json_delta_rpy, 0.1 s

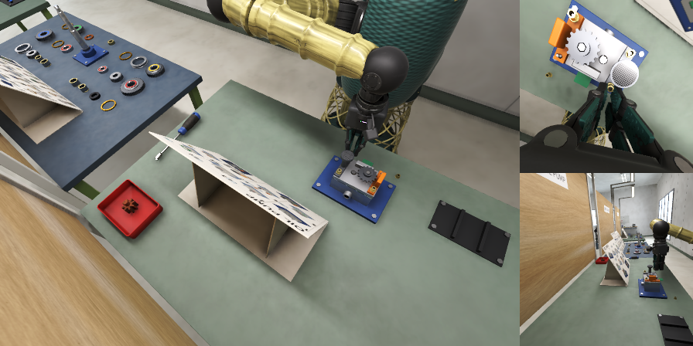R 651 -8 120, 0 0 -100, 5 -100 0, 9. Base. Camera 1121 -19 674, -44 -29 -85, -43 90 -8

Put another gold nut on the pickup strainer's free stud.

{"arm": {"position": {"x": 0.4, "y": -0.4, "z": -3.1}, "grip": 0.00}}
